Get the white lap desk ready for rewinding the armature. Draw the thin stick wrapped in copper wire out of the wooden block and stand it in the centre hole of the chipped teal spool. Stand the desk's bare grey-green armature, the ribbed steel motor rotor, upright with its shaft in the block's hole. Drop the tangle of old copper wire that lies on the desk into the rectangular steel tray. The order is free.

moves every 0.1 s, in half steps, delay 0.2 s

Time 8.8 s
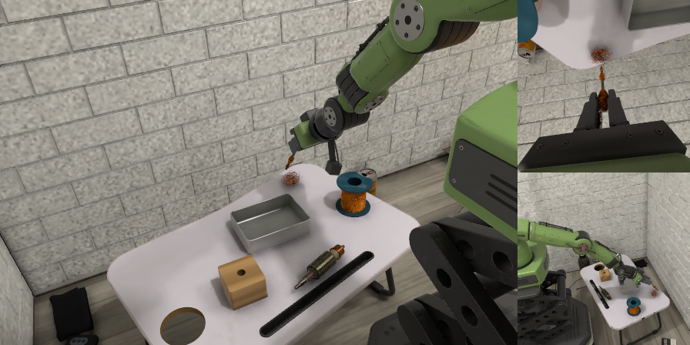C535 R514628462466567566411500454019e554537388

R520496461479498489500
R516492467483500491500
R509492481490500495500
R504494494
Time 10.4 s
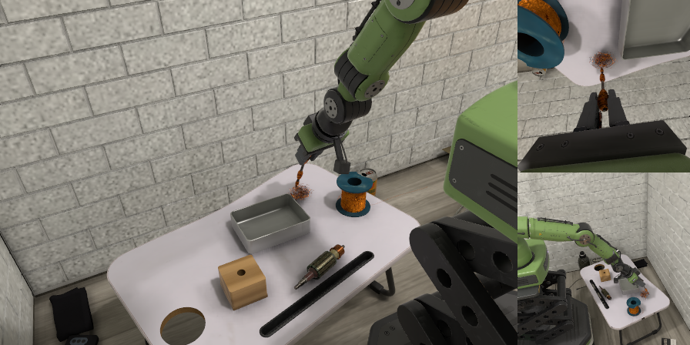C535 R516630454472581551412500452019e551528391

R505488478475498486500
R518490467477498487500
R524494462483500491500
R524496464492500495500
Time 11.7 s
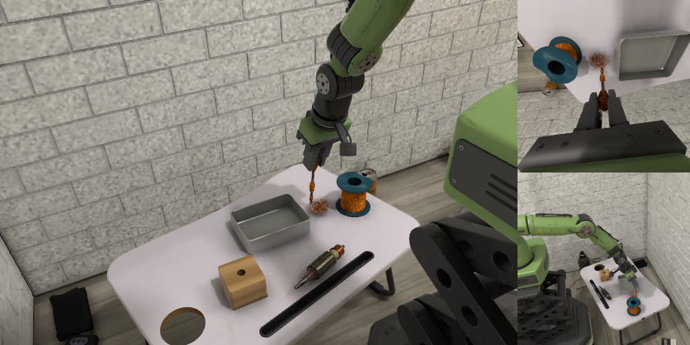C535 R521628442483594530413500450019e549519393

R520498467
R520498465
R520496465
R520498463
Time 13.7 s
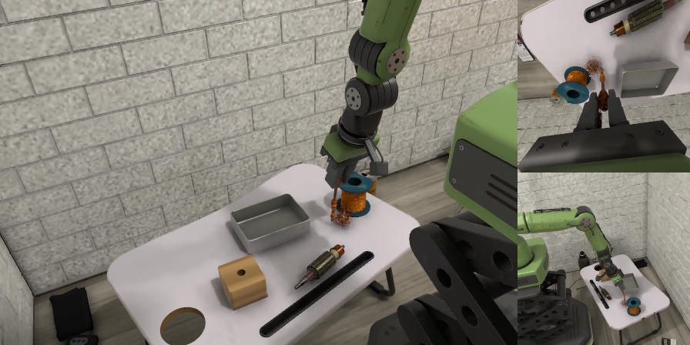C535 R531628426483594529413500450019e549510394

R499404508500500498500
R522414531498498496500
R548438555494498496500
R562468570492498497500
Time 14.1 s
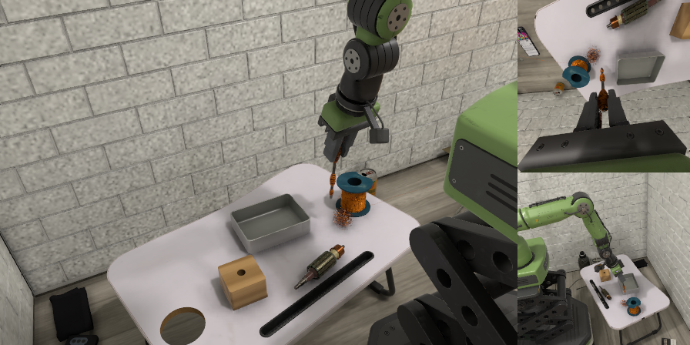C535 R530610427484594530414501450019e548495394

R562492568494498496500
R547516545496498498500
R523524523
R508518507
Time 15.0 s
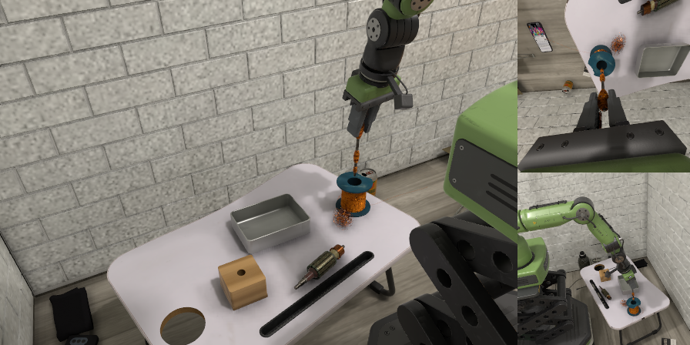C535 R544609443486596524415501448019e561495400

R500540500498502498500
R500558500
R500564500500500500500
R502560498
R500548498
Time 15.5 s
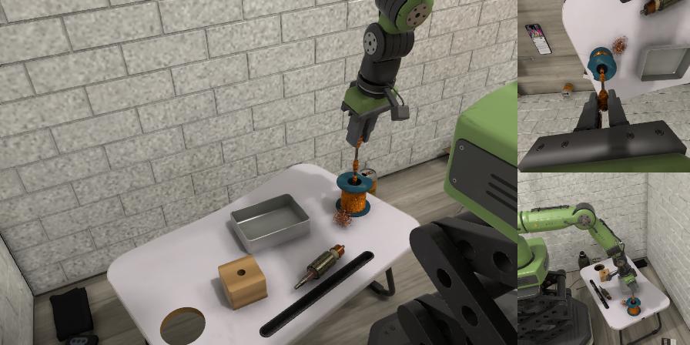C535 R544617443487597523414501449019e560503400

R500536500
R500524500
R502510498
hold
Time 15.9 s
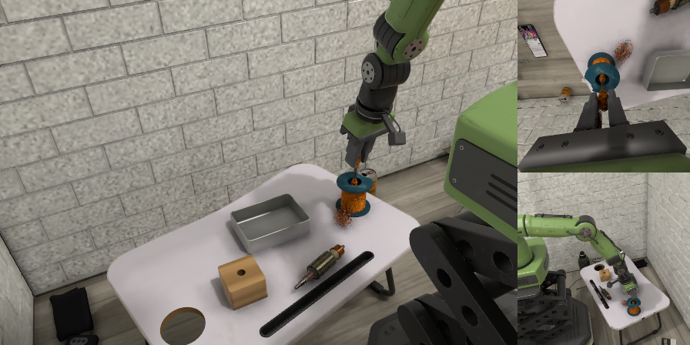C535 R544629443487596523414501448019e561515399

hold
hold
R500498500500500500531
hold
hold
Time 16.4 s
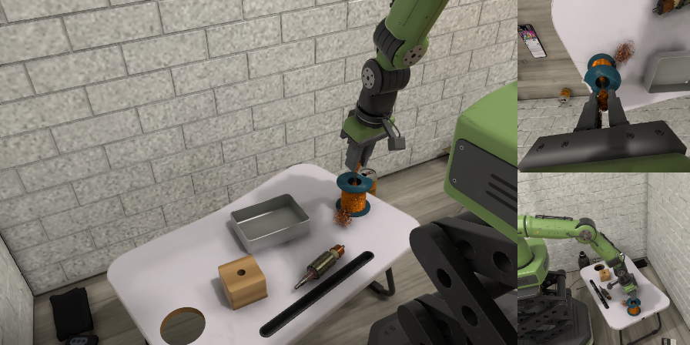C535 R544630443487596523414501448019e561517398

hold
hold
hold
hold
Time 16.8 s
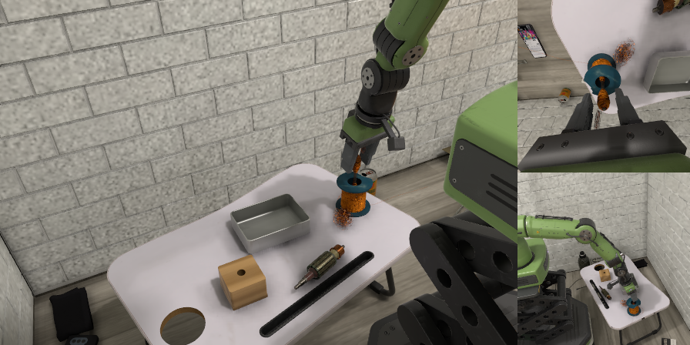C535 R544631443487596523414501448049e561517398

hold
hold
hold
hold
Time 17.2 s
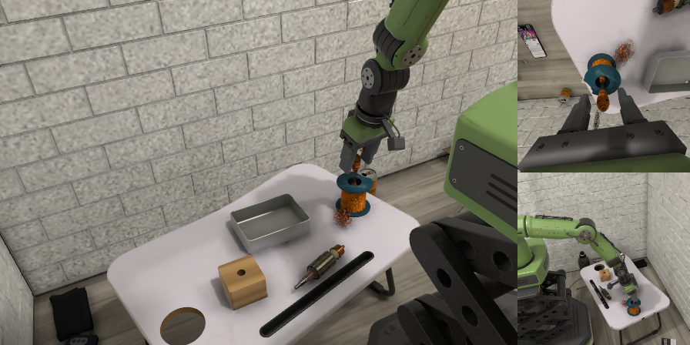C535 R544631443487596523414501448050e561517398

hold
hold
hold
hold
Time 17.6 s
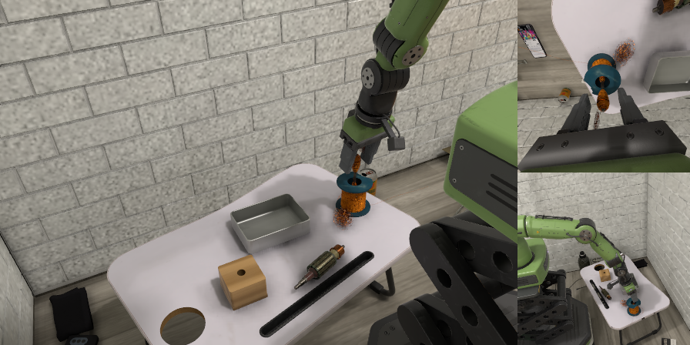C535 R544631443487596523414501448050e561517398

hold
hold
hold
hold
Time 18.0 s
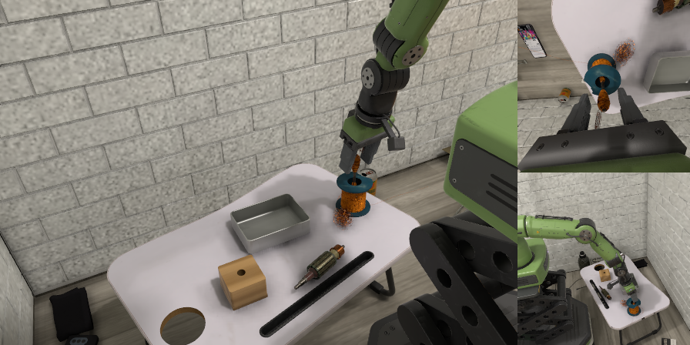C535 R544631443487596523414501448050e561517398

R504472494
R505450488500502500534
R498452472502512502500
R491478454504522502500
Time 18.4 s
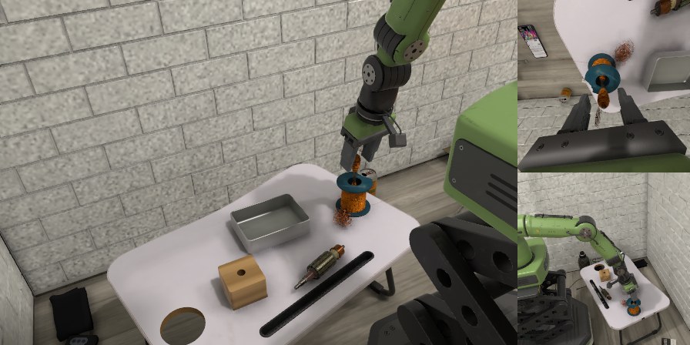C535 R544627443487596524414501449050e561515399

R481526447504530502500
R475570447504536502500
R473586450506536502500
R475580453508534503500
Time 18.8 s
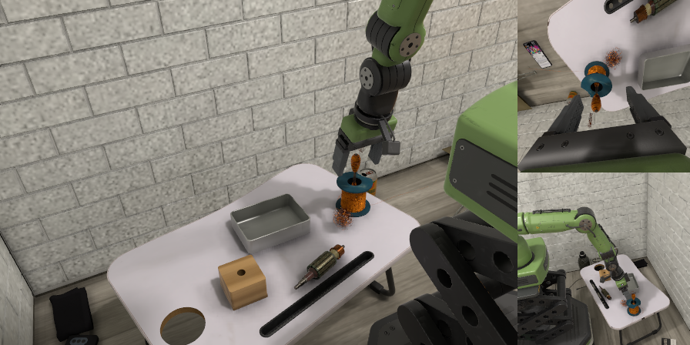C535 R541628433490596528406501465084e557508398

R482560465506526504500
R489538477504516502500
R495516488502508502500
R500504496
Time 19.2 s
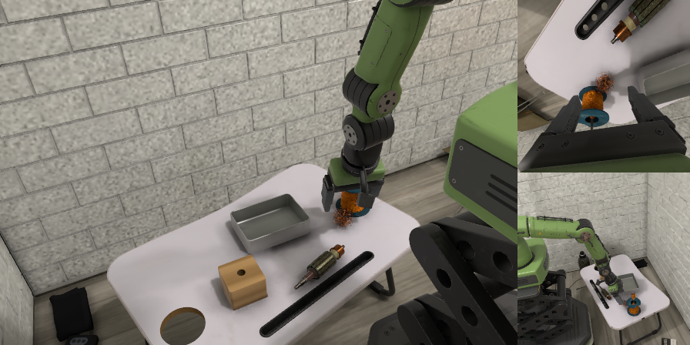C535 R537643425496594534401500486084e550524392

R500498500500500500500
hold
hold
R500514506
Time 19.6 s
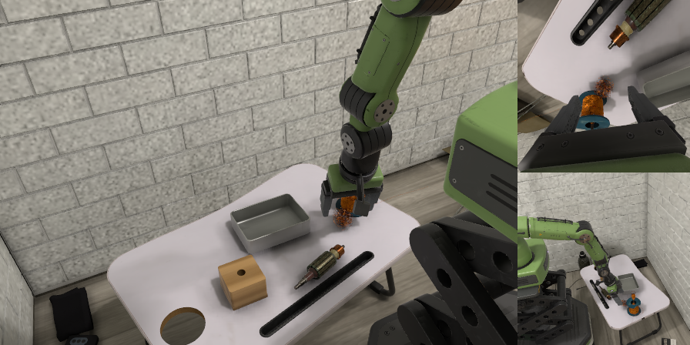C535 R536645424496594534401500489084e549527390

R499532514
R497544518
R495544518
R497536514
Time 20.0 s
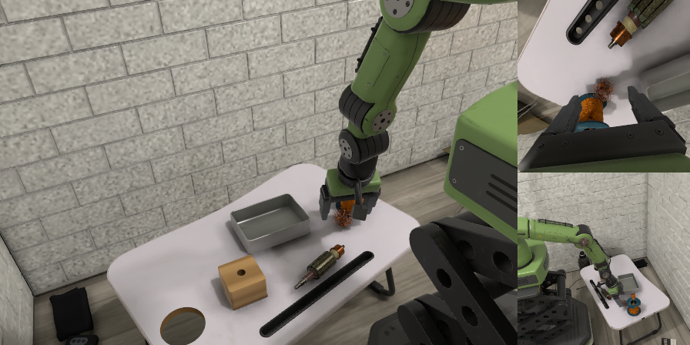C535 R536650426496594534401500489084e550532389

R499524510
R500510506
hold
hold
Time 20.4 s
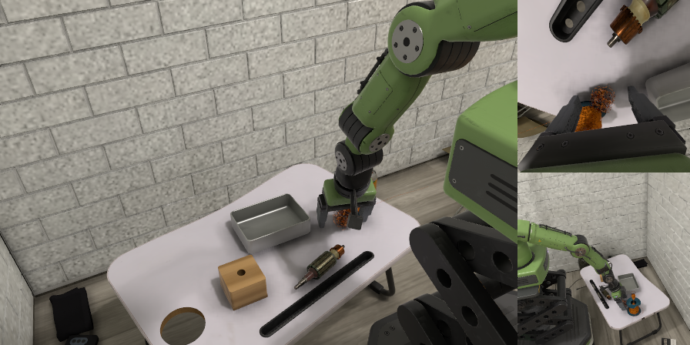C535 R535657429496594534401500488084e552544383

R502498498500500500460
R500498498500500500460
R500498498500500500460
hold
R502498500500500500460
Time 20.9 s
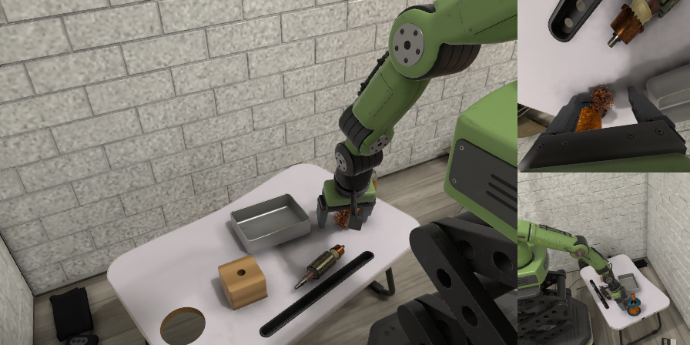C535 R535657429496594534401500488084e553545382

R502498500500500500460
R502496500500500500460
R500496500500500502460
R500496500500500502490
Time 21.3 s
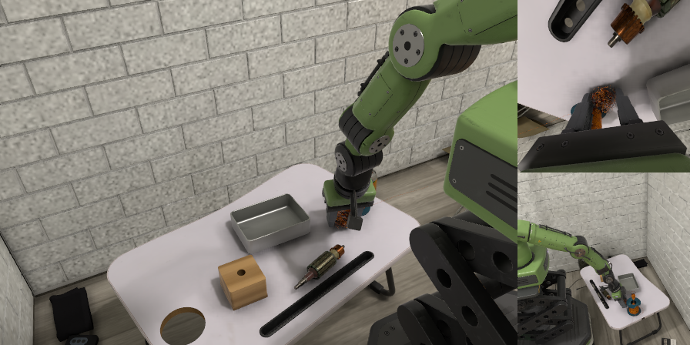C535 R535657429496594534401501488040e553545382

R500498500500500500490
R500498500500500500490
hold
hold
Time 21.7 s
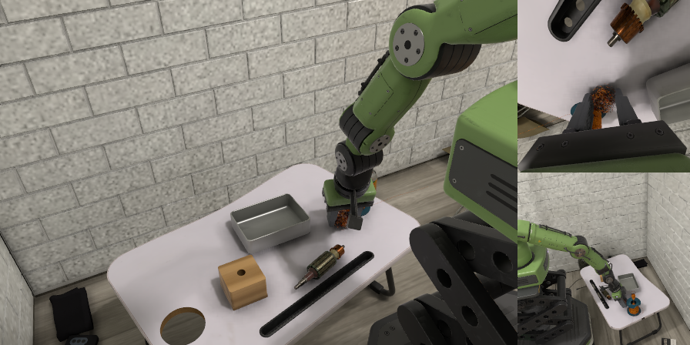C535 R535657429496594534401500488039e553545383

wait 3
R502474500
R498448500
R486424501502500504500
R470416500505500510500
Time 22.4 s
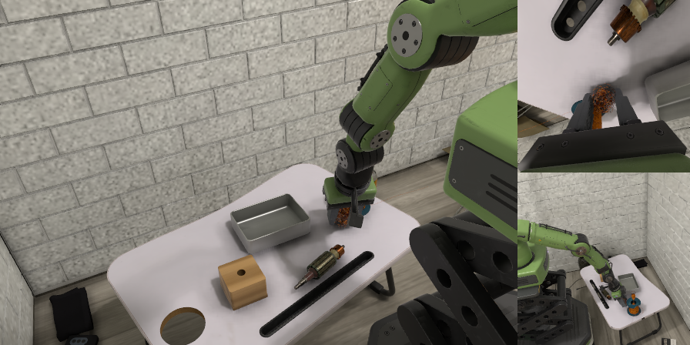C535 R535654429496594534401500488040e552542384

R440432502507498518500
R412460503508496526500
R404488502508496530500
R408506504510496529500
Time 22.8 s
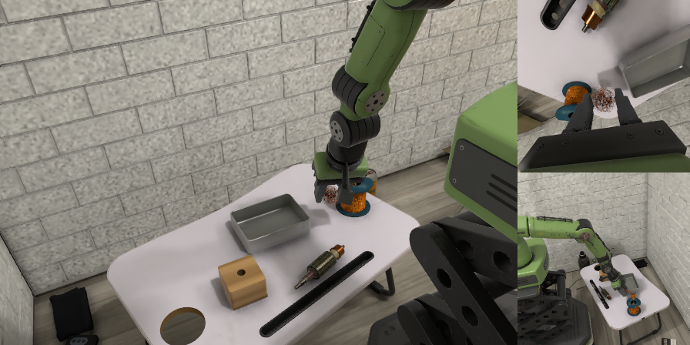C535 R525640429487592537401491487041e549525391

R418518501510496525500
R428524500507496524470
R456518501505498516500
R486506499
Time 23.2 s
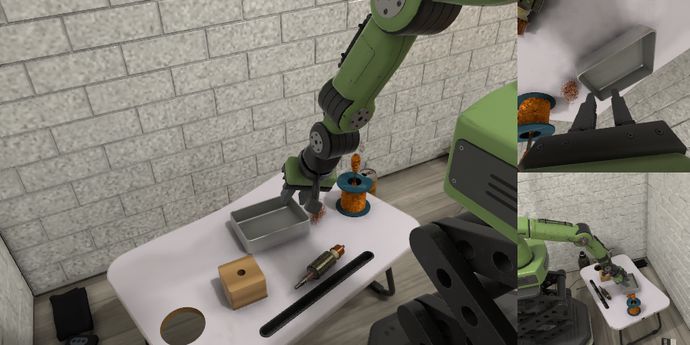C535 R506642430468585542405473483029e547532387

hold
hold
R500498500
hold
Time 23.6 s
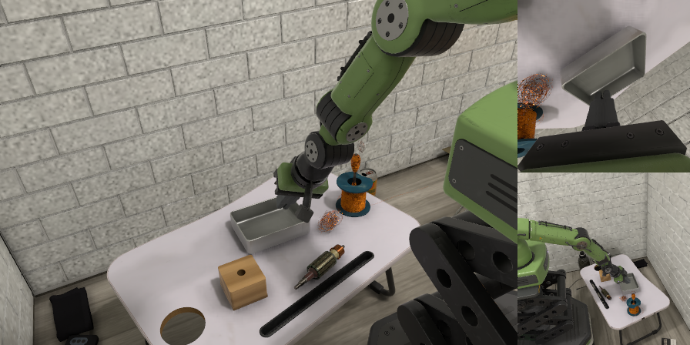C535 R502643430464583543407468483000e547538383

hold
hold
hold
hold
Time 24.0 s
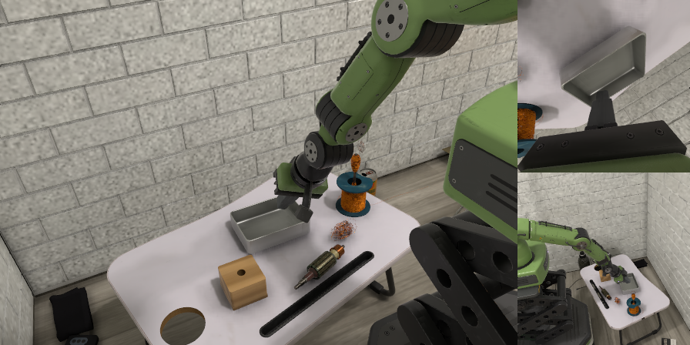C535 R502644430464583543407468482000e547538383

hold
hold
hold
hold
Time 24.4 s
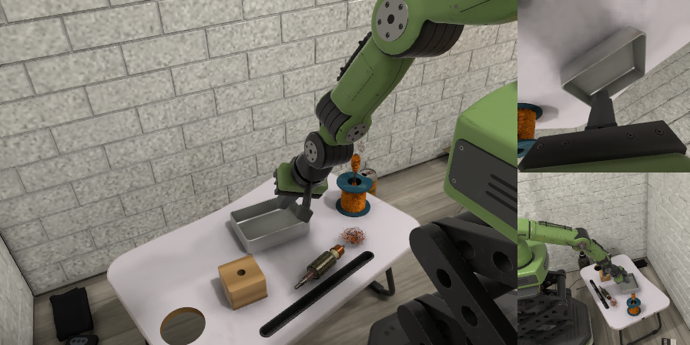C535 R502644430464583543407469482000e547538383

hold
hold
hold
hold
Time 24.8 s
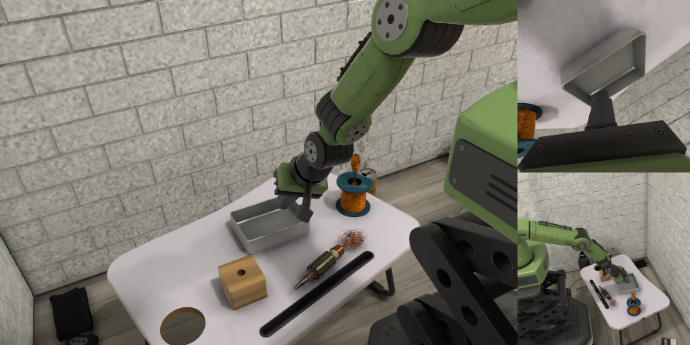C535 R502644430464583543407469483000e547538383

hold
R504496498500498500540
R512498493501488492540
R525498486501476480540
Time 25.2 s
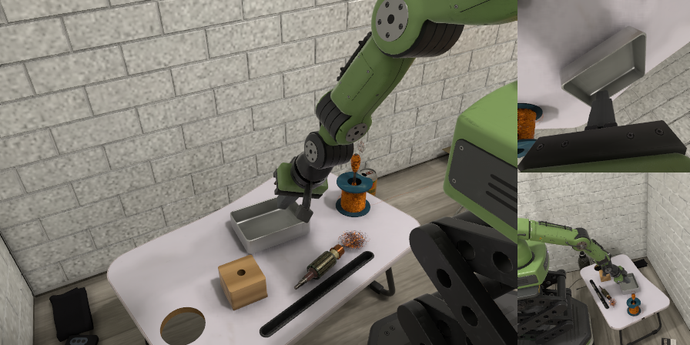C535 R502644430464583543407469482000e547538383

R539500478500460470540
R550500471500448464540
R556502466500440460540
R558502466498436460540
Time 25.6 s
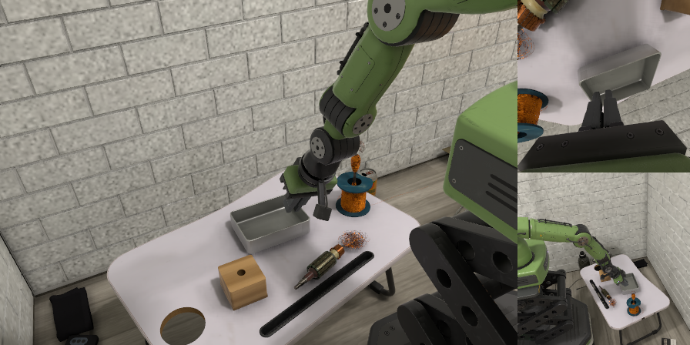C535 R509644426469588536409484461016e546534385

R560502466494434462540
R560500466490432465500
R562500466488430469500
R560500466488430473500
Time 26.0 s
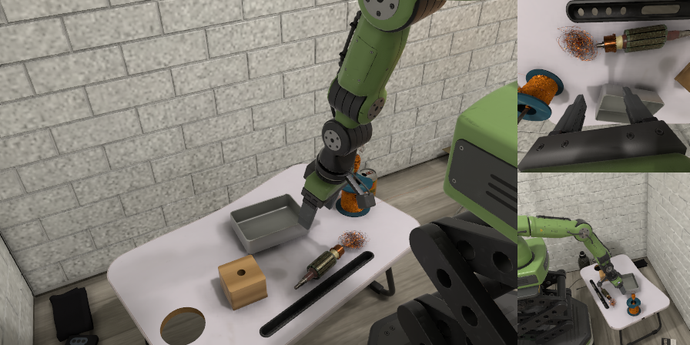C535 R521645419482596522437505423074e542528385

R556500466487434477500
R550500471485440479500
R539500478487456485500
R525498486491472491500
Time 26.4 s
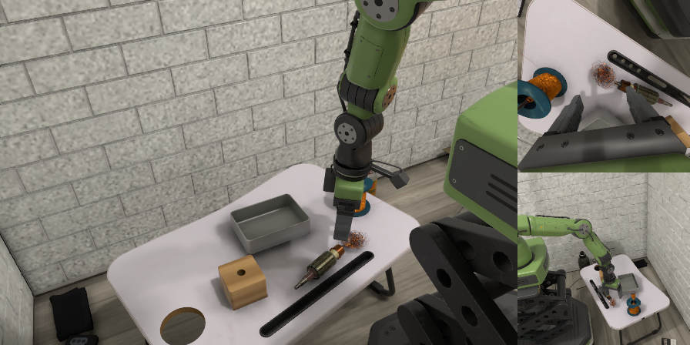C535 R534645412494600506484505401078e540527384

R514498493496486496500
hold
hold
hold
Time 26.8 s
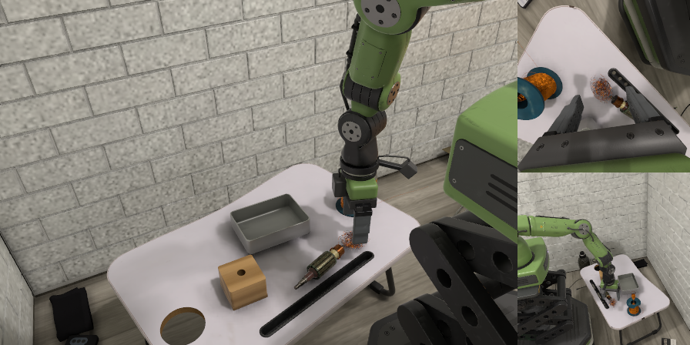C535 R538645409500600500503500400078e540528384

R500516500500494500500
R500534500500488500500
R500544502500484500500
R498546502500484500500
R500538502500490502500
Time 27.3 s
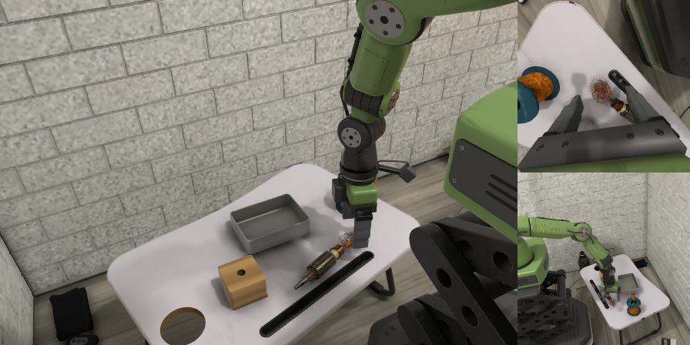C535 R538649409500600500507500400078e542532383

R502526500
R500512500
R500502500502500500500
R500498500
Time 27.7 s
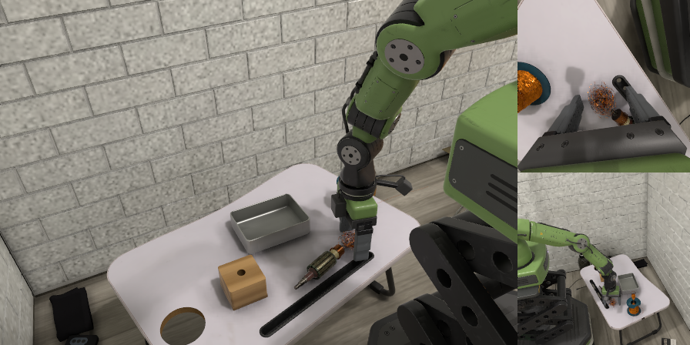C535 R538658410500600499515500401078e548543381

R500498500500500500460
R502498500500500500460
R500496500500500500460
R500496500
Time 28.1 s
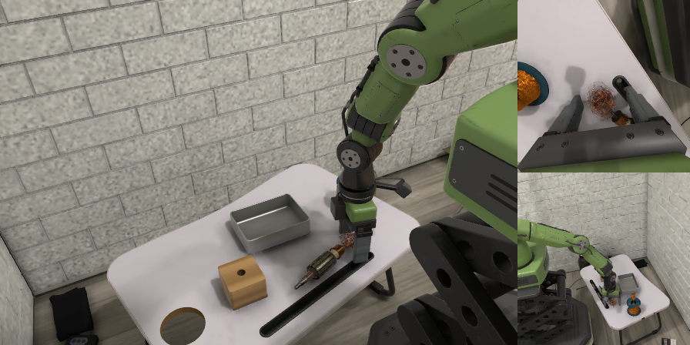C535 R538659410500600500515500401078e549544381

R500498500500500500460
R502498500500500500460
R502498498500500500460
R500498500500500502490
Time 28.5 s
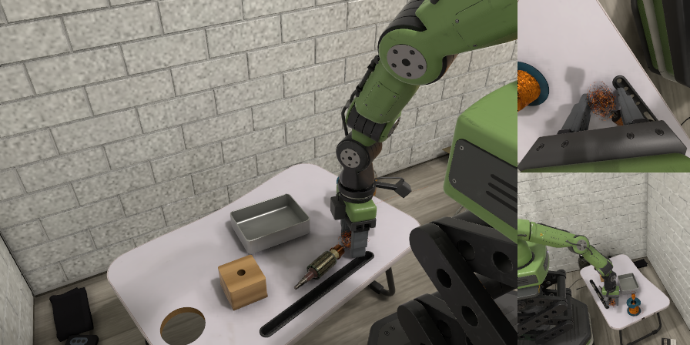C535 R538659410500600500515500401042e549544381

R500498500500500502490
R500498500500500500490
hold
hold
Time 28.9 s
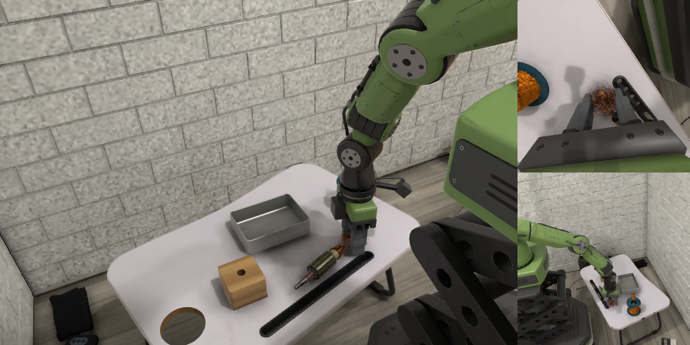C535 R538659410500600500515500401039e549544381

hold
hold
R502470498
R498442500502500502500
R479420509506498506500
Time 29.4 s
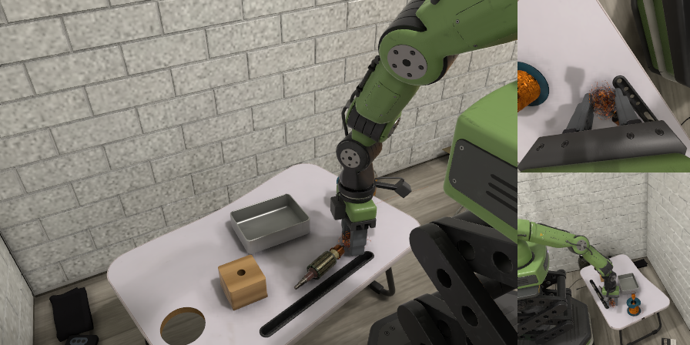C535 R538658410500600500515500401039e549544381

R459416519511494509500
R430436532519488517500
R407466544527486522500
R403492546531486522500
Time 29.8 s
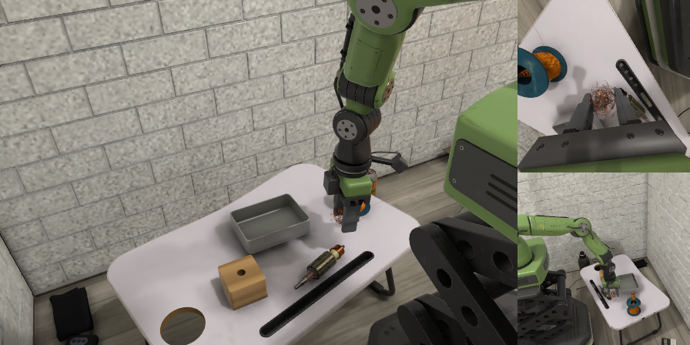C535 R531642413494600506518507402039e538527382

R409508544529486520500
R418520539527486518500
R426524535525488518500
R443520526521492515500
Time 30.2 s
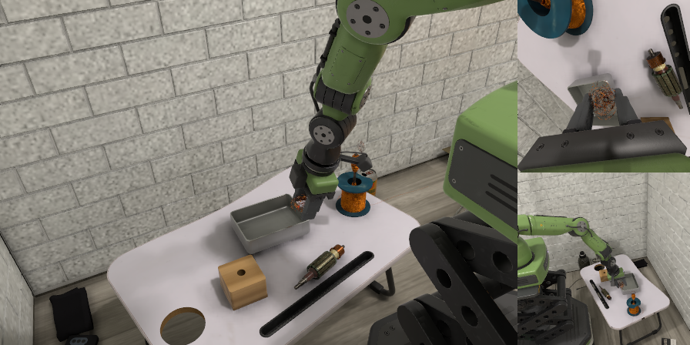C535 R511642422478594525526531408039e534529378

R461514518515496509500
R479506509508498505500
hold
hold
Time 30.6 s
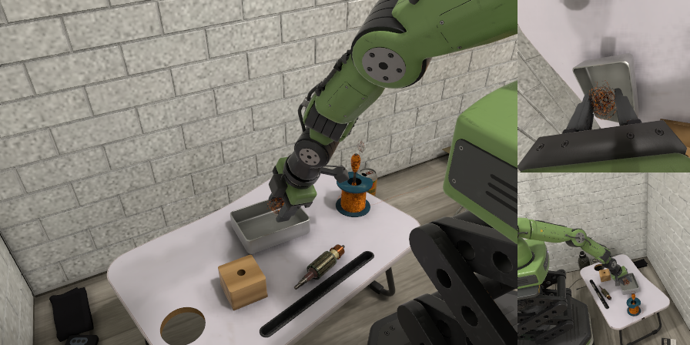C535 R500646428468588536528544415039e538541374

hold
R502498498500500500520
hold
hold
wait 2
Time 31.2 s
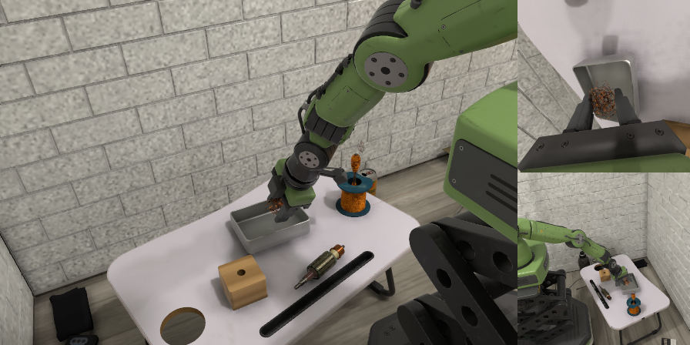C535 R499646428468587536527545415039e539543374

hold
hold
hold
hold
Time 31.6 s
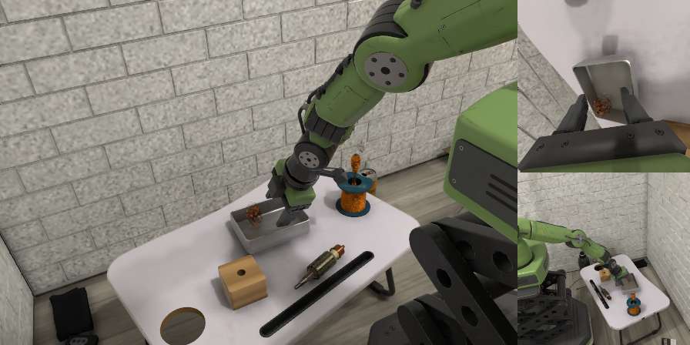C535 R499646428468587536527545415059e539543374

hold
hold
hold
R504478498
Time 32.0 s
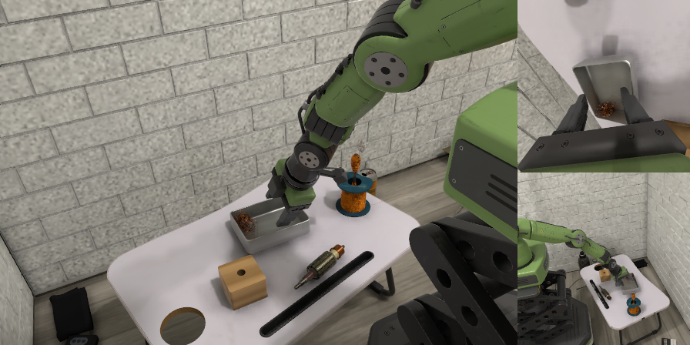C535 R499646428468587536527545415059e539543374

R509458491498498500494
R521446477494494500500
R538450462486490499500
R553478449476484499500
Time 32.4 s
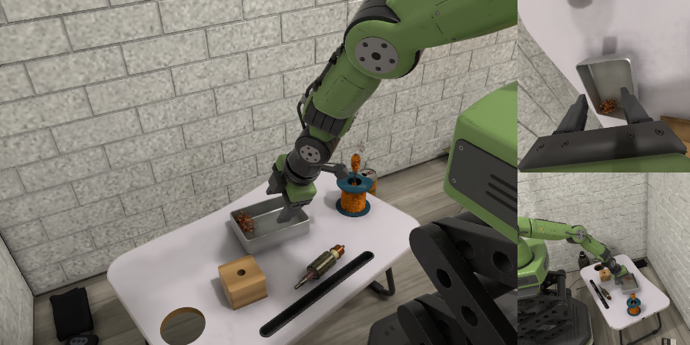C535 R500642427467588536528545415059e535536374

R564512438468480500500
R570530434464476502500
R570532434464474502500
R564528438468476502500
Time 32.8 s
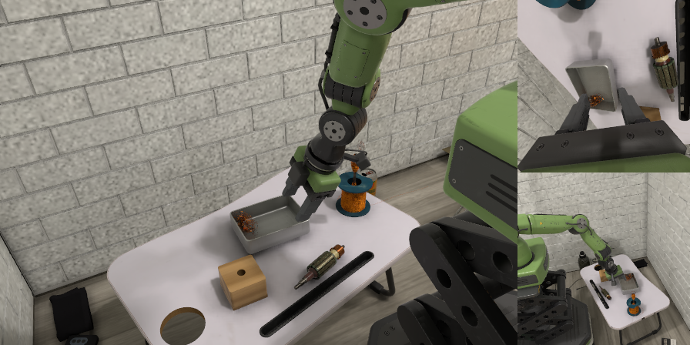C535 R510638416465592518537531413053e535526379

R555522446472480504500
R540516459480484503500
R526510474486490501500
R515504487
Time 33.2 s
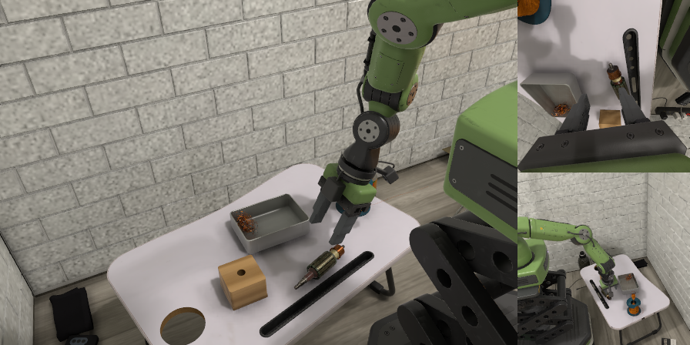C535 R524644404463592490551512415053e547534386

hold
R502498498
hold
R498500498
